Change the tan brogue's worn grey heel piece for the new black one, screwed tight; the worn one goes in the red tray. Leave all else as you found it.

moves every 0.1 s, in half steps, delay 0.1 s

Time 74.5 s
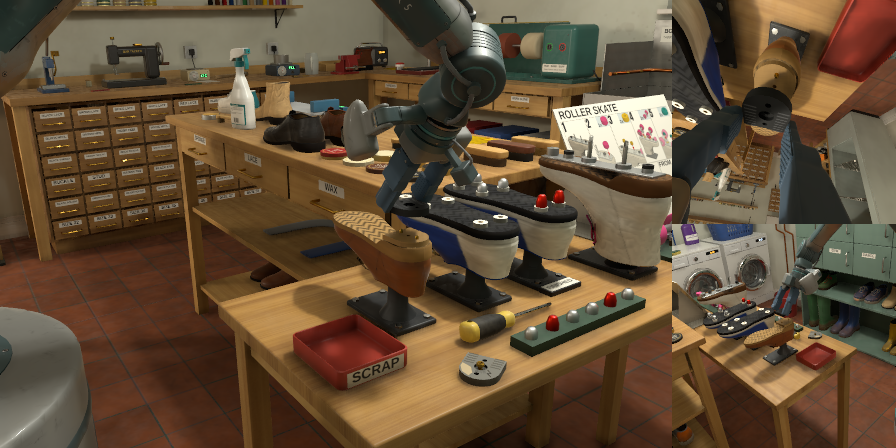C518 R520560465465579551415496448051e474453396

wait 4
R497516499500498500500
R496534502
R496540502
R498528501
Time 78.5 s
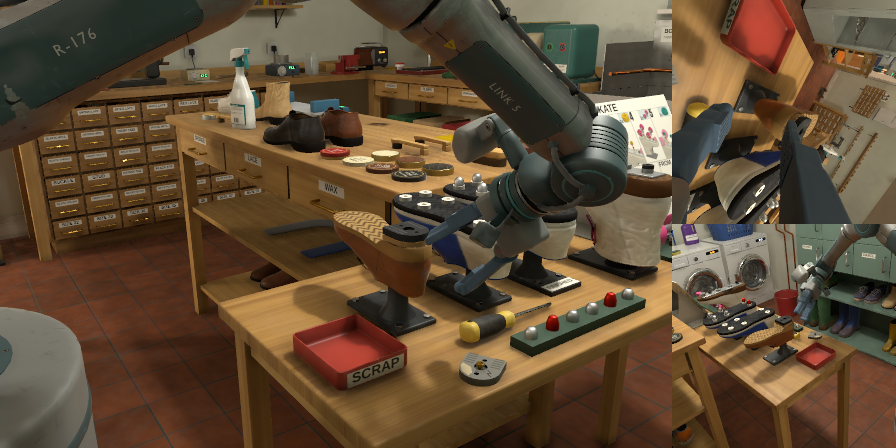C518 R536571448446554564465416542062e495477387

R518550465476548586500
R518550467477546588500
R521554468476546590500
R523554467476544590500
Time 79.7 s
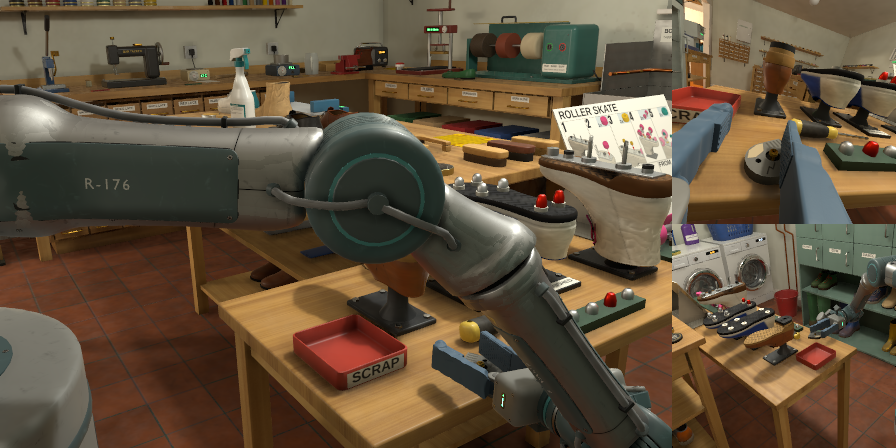C518 R549601432465503594593510535062e509526368

hold
hold
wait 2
R496496500
R496494500
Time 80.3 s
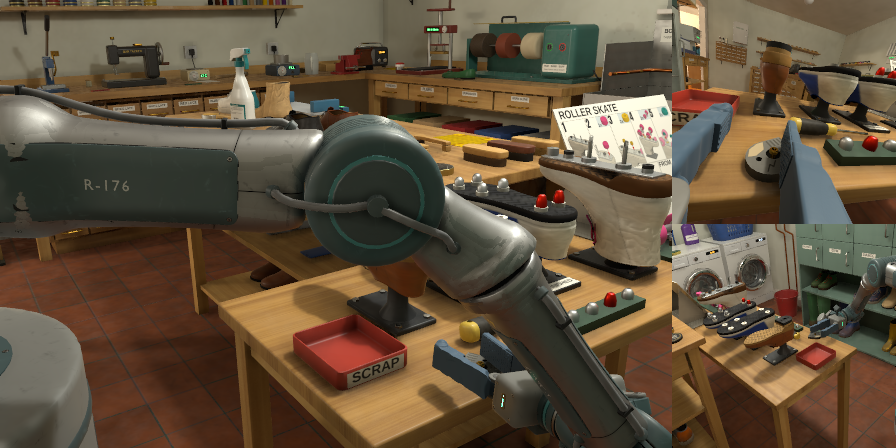C518 R549601432465503594593512534062e509527367

hold
hold
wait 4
R496498502500500500460
R497500504499500498460
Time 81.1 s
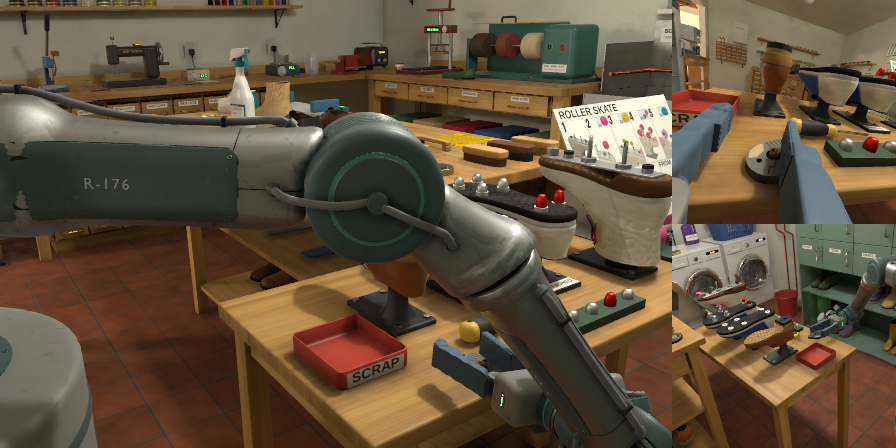C518 R549600432465503594593511534062e509526368

R497502504499500498460
R498502501500500500473
R497504499
R496504500
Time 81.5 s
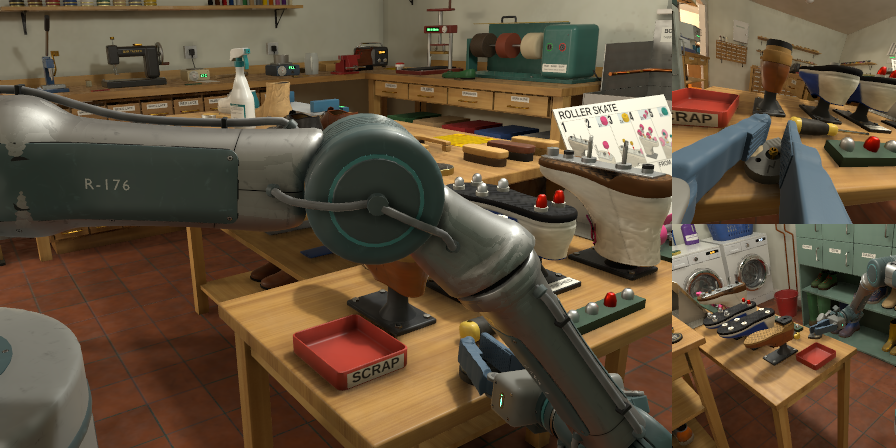C518 R549601433465504594593511534018e509527368

R495502498
R495502498
R495502498
R496502500
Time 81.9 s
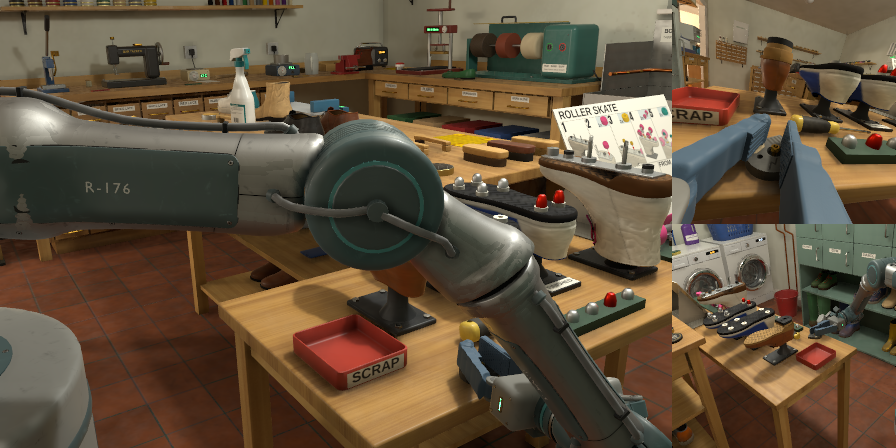C518 R549602433465503594593512534018e509528368

hold
hold
R497500499500500500490
hold
hold
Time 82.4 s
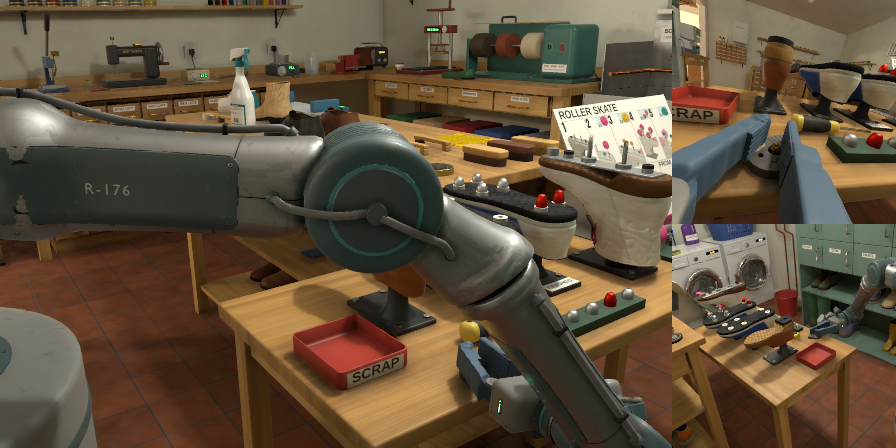C518 R549603433465503594593511534018e509528368

hold
hold
R496500500499500498497
R496500500499500498505
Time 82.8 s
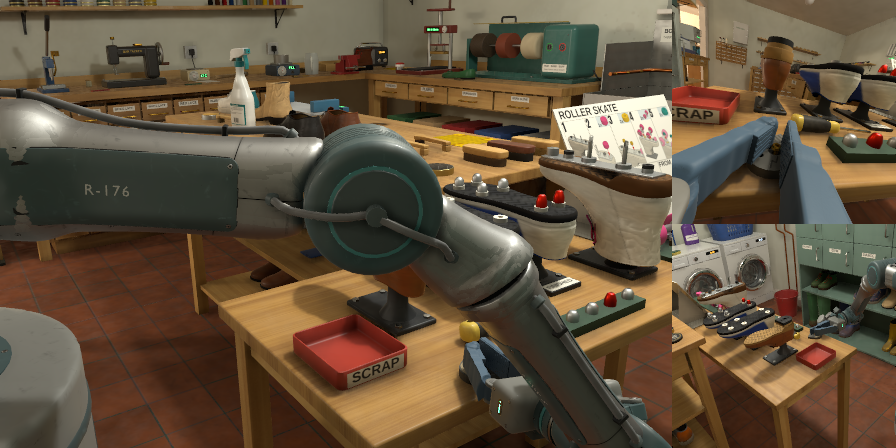C518 R549603433465503594593511534010e509529368

hold
R497500499498500501500
hold
hold
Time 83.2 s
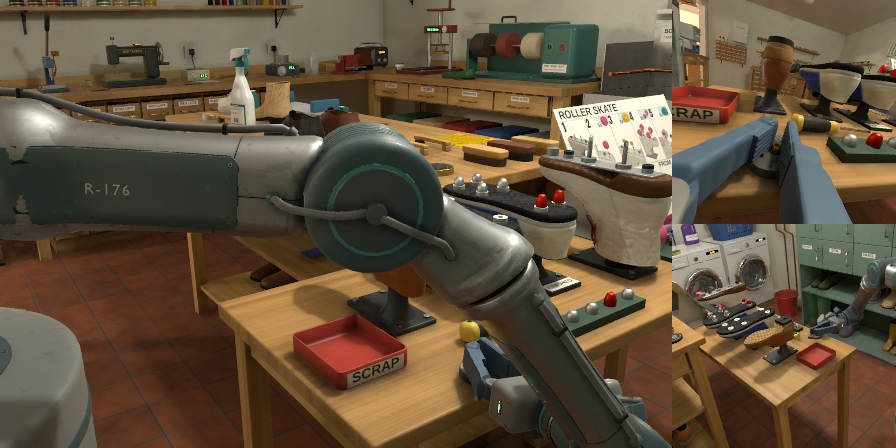C518 R549603433465503594593511534010e509528368

R496484500
R495468503
R491450509
R485440519497498499500
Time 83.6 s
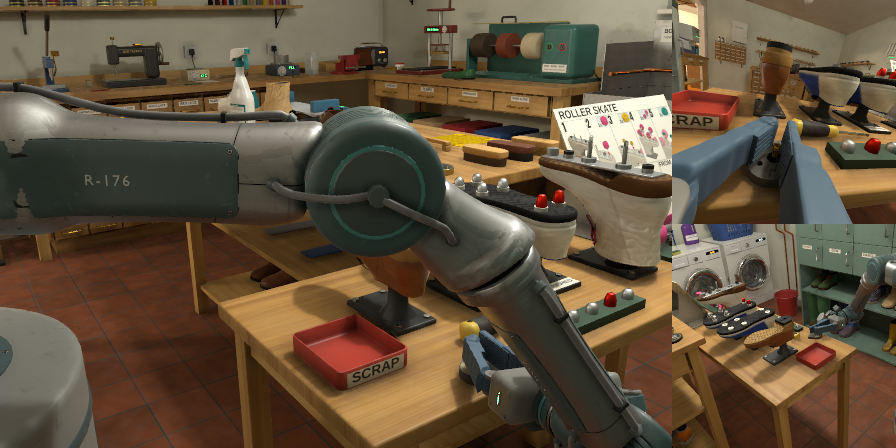C518 R548599433466504594593511534010e509525368

R476422536
R471404550496496500500
R465392560496496500500
R464390563496496500500
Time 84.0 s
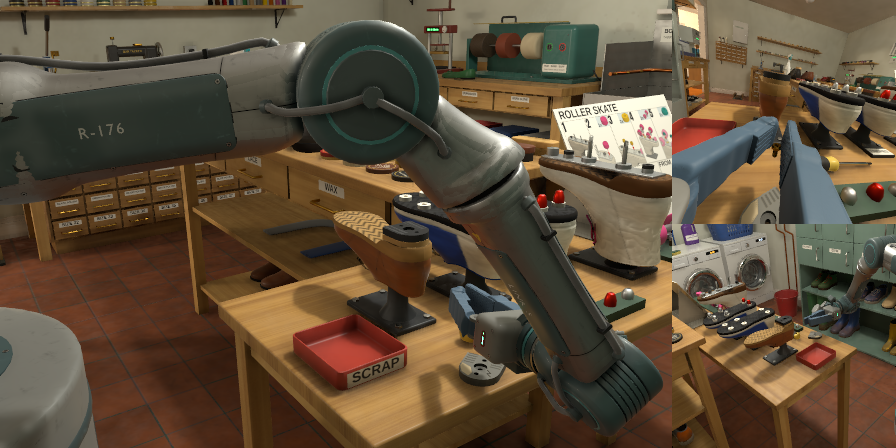C518 R544583441464506593593512535010e507508372

R458396569497498499500
R455406572
R454430578504500498500
R454460578506500499500
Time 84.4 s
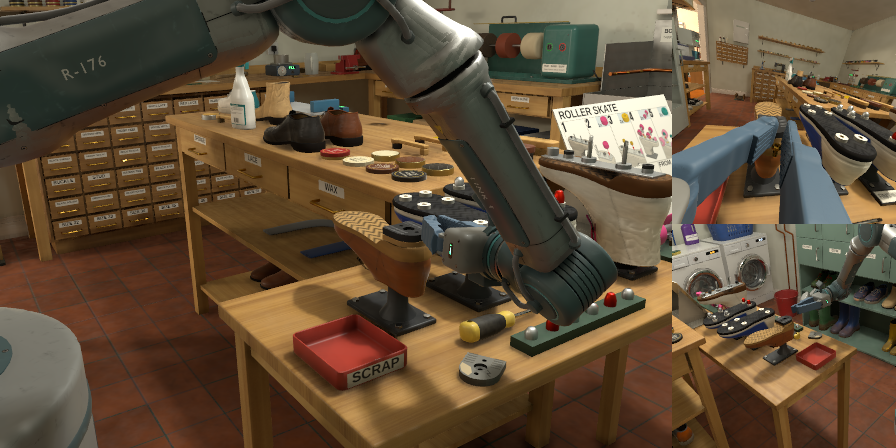C518 R536564455464508593593513535010e501486381

R460488565507500501500
R470504546507502501500
R483506523
hold
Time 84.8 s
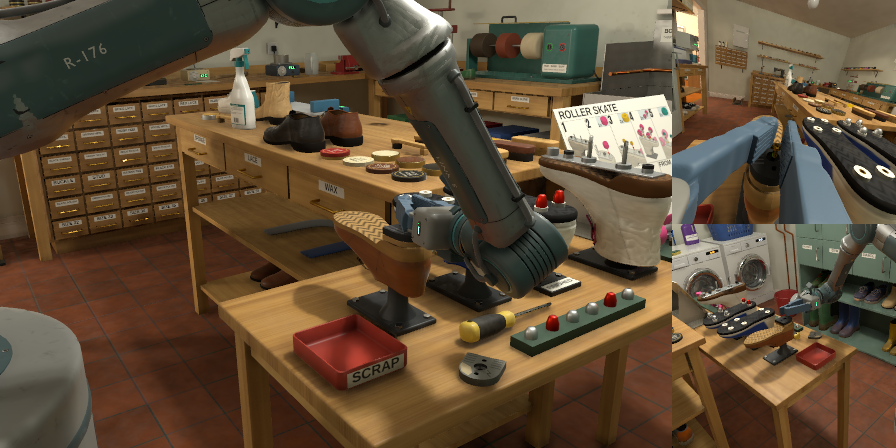C518 R529562467464504593593511535010e497482389

R497496499500500500500
hold
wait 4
R494500501
hold
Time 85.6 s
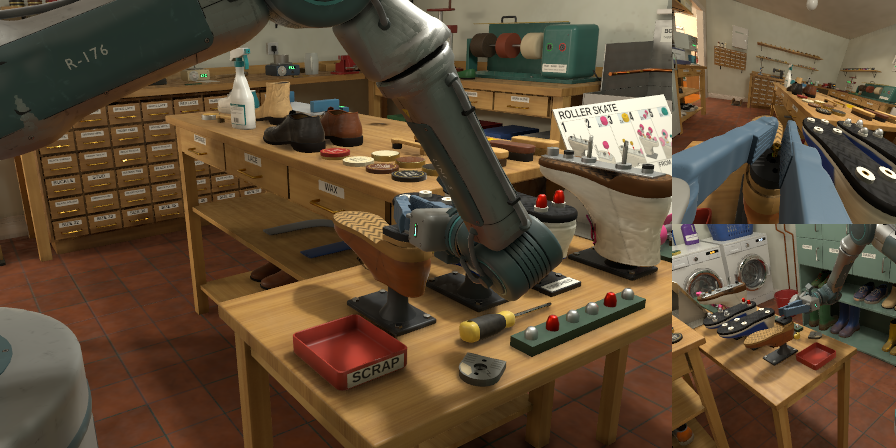C518 R529562468465504593593511535010e497483390

R494502501
R496504500
R497506499
R498506501
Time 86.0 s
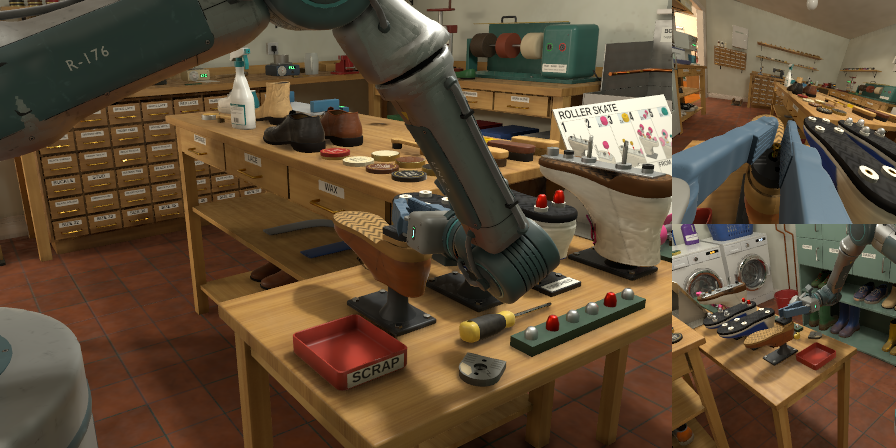C518 R528563468465504593593511535010e497483390

R497506499
R496506500
R497504499
R497504499
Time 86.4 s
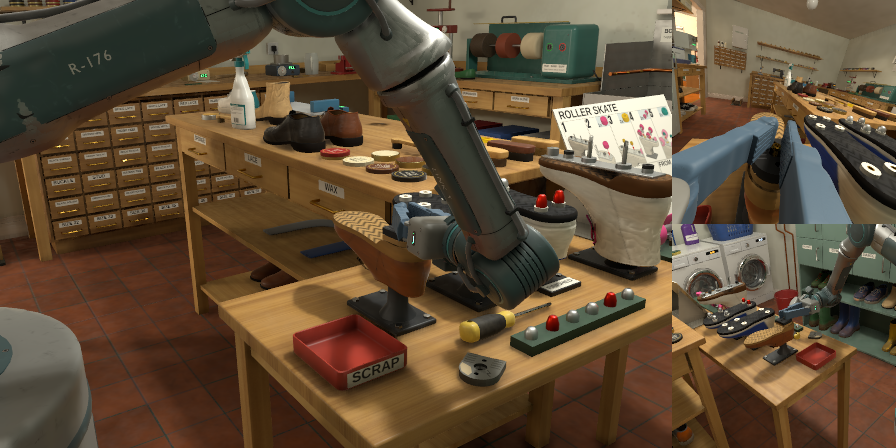C518 R528565468465504593593511535010e498485390

hold
hold
hold
R497498499500500500510
R497498499500500500503
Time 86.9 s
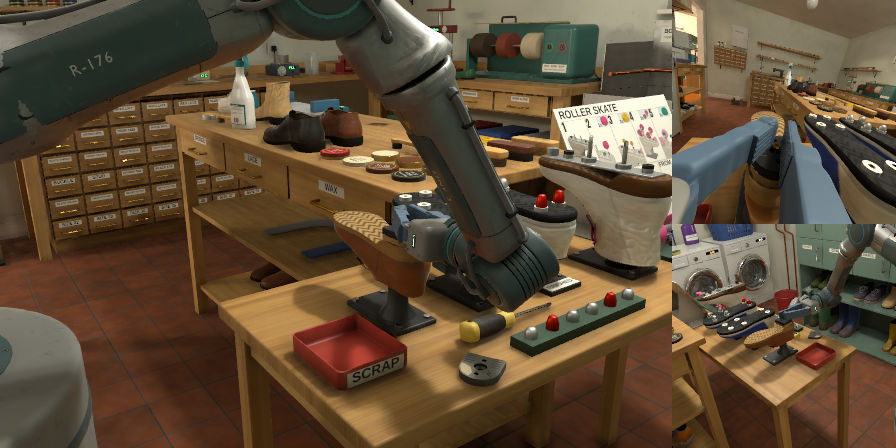C518 R528566468465504593593511535010e498485390

hold
hold
hold
hold
R497482495500500491540
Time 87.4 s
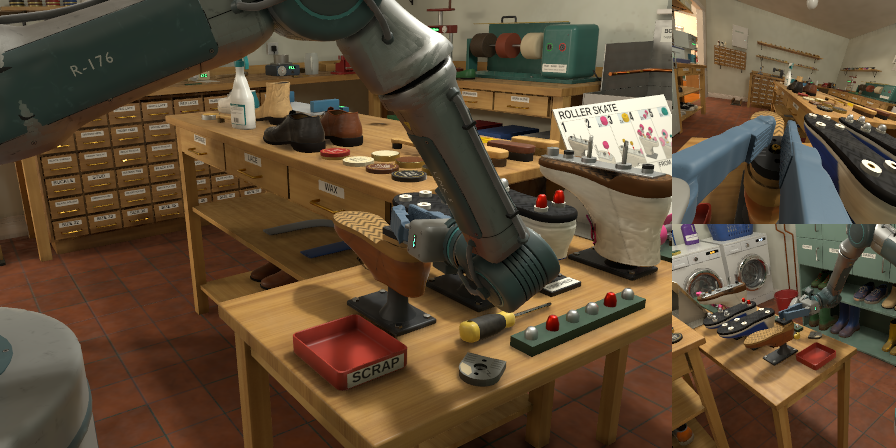C518 R528566468465504593593511535013e498485390

R498468488498500476540
R503468471495500450540
R507486459493500429540
R515498448492500411516
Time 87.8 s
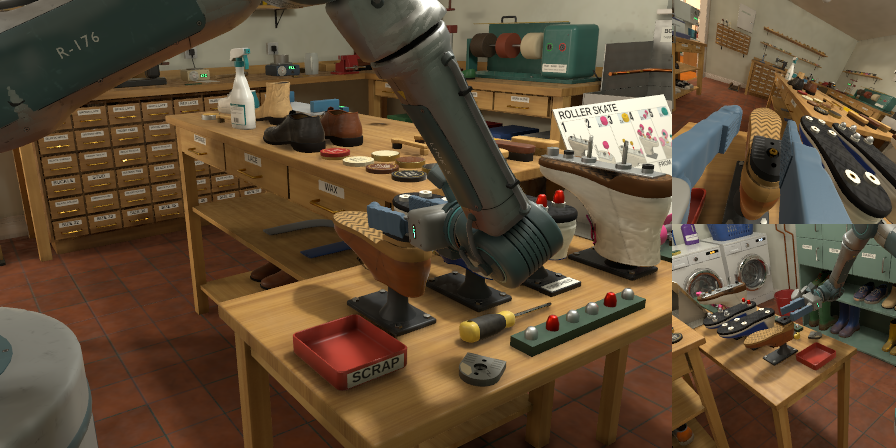C518 R529561464467514593593490535053e495478388

R516506446490498403500
R519516444486494400500
R519526447485490401500
R521540450481484403500
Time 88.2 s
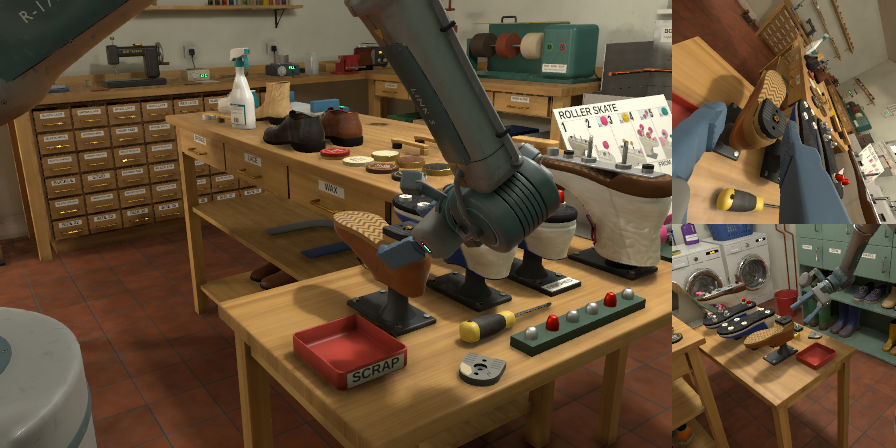C518 R533564453482538591566436540068e489465382

R521552454477480403500
R522562461471474406500
R520568466468468408500
R519572472465462412500
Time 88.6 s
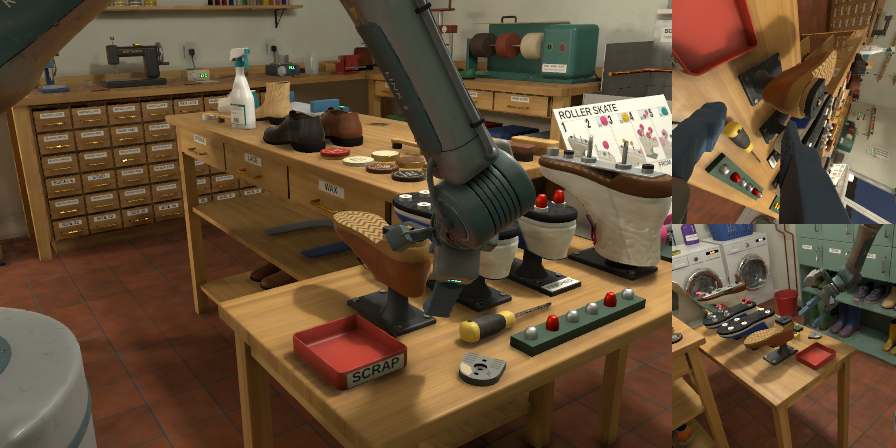C518 R538575445501557582507418557068e485459379

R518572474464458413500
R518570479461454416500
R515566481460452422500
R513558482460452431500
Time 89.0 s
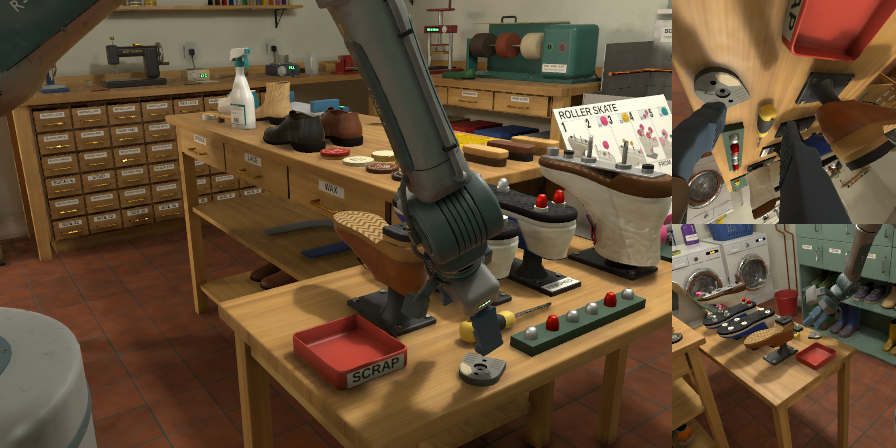C518 R542591440517571568445449566068e486461382

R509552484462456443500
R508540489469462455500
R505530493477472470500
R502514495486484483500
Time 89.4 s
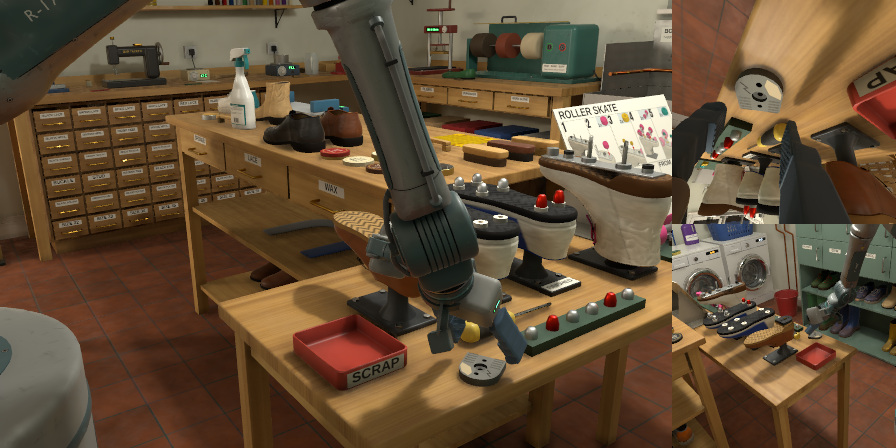C518 R544601437526578557416490553068e487464387

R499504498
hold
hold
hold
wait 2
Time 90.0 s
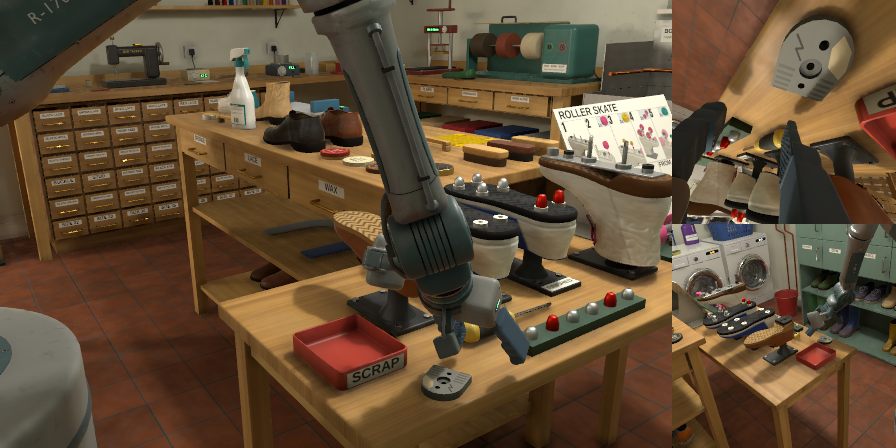C518 R545602437527579555413496549068e487465388

R480492488502502499500
R460490476502506499500
R446492468502508499500
R447496470500508500500
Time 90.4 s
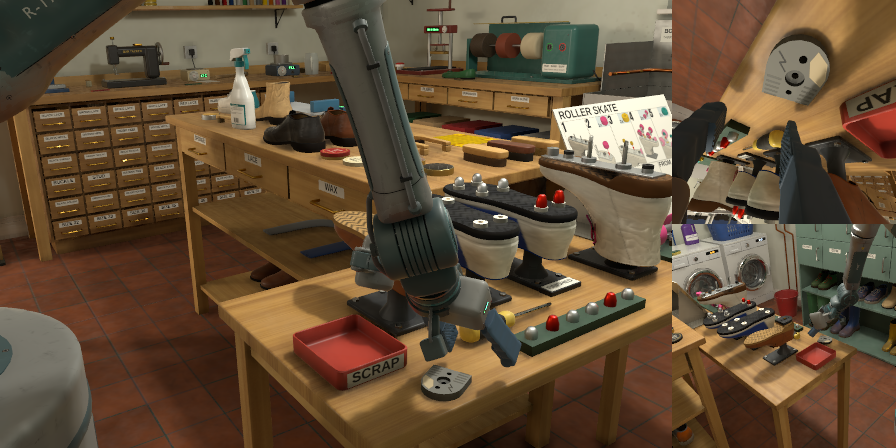C518 R540601434529579555414496551068e486463387

R456504474500508500500
R466506480500506500500
R480506488
hold
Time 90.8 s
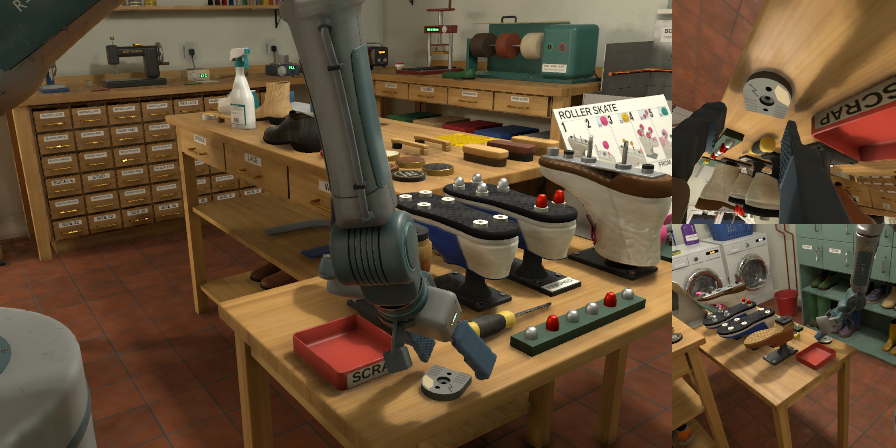C518 R532602429531578553417496555068e484460386

R497498499
hold
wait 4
R500508500
R502518499
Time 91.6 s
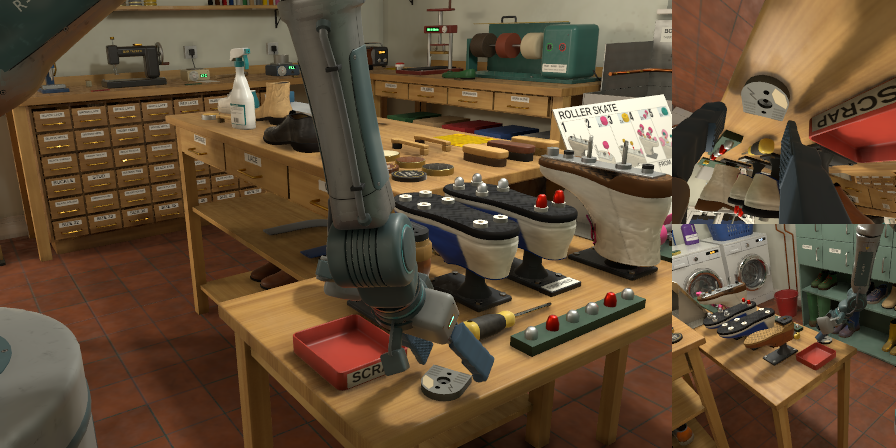C518 R532603429531579553417496555068e485460386

R504520498
R503514496
R501506497
hold
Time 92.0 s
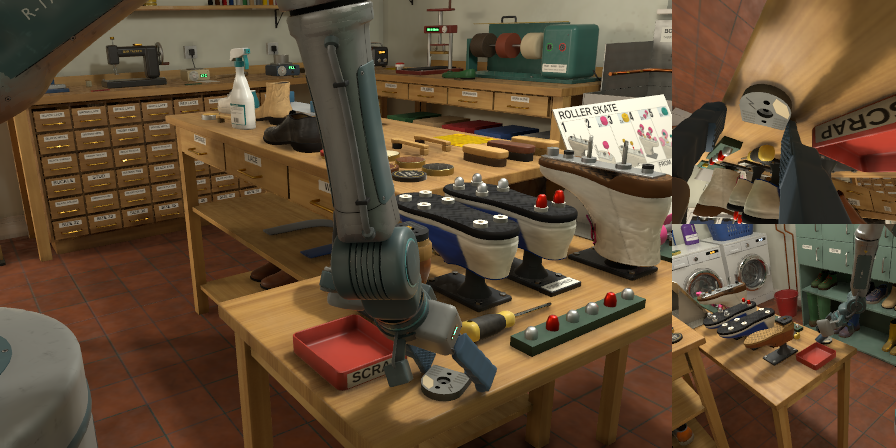C518 R533606428531579553417496555068e487464386

hold
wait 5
R497500499500500500480
hold
hold
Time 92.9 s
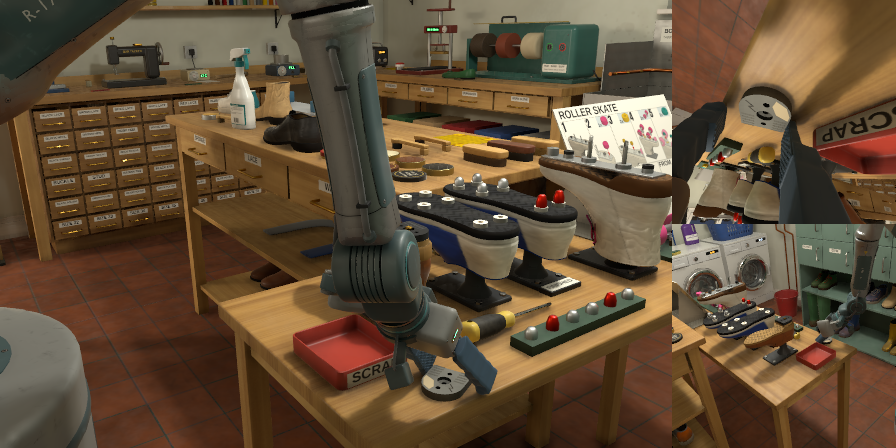C518 R533607428531578553417496555062e487464386

hold
hold
hold
R498500501500500500496
hold
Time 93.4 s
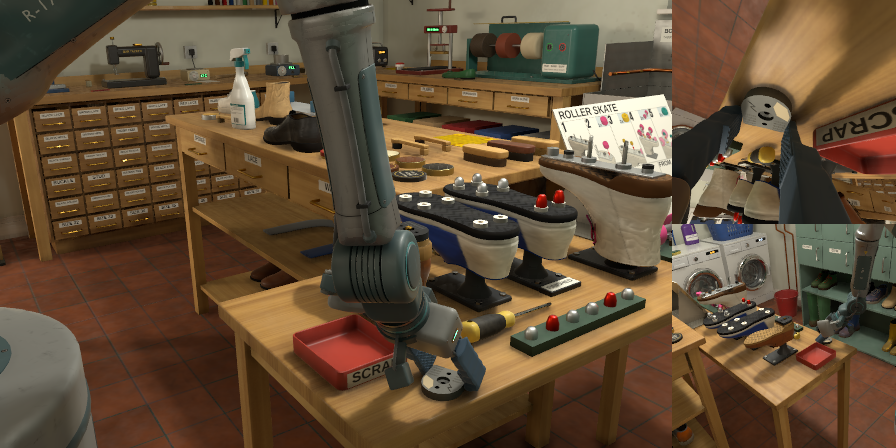C518 R533607428531578553417496555051e487464386

hold
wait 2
R497478499499496498500
R490454499498490496500
R469436501496468493500
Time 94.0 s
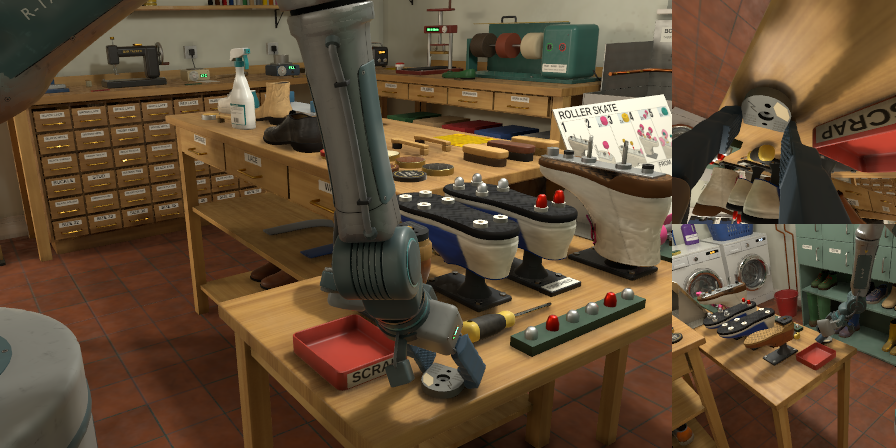C518 R533605428531579554416496554051e487463386

R444436506495444491500
R418448517496426493500
R400464530498418496500
R389486538498414501500
